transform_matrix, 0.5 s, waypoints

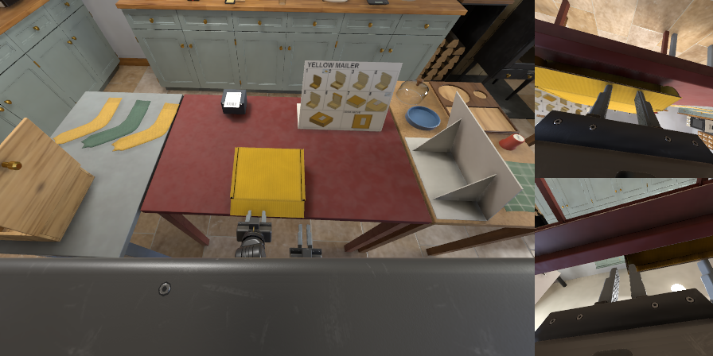R 328 -140 9, 99 -3 16, 3 100 0, 18. L 365 40 53, 82 -2 -57, 3 100 0, 41. Base. Head 0 60. Camera 116 1 755, 50 0 -87, 0 -100 0
right matrix: 0.160 0.034 0.987 0.328 -0.009 0.999 -0.033 -0.140 -0.987 -0.003 0.160 0.009; gripper: 0.018
left matrix: -0.574 0.028 0.819 0.365 0.015 1.000 -0.023 0.040 -0.819 -0.001 -0.574 0.053; gripper: 0.041
base: 0.000 0.000 0.000
head: 0.000 1.048

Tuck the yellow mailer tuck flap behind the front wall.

right matrix: 0.036 -0.024 0.999 0.331 -0.031 0.999 0.025 -0.167 -0.999 -0.032 0.035 0.042; gripper: 0.021
left matrix: -0.575 0.026 0.818 0.375 0.015 1.000 -0.021 0.039 -0.818 0.000 -0.575 0.053
head: 0.002 1.048
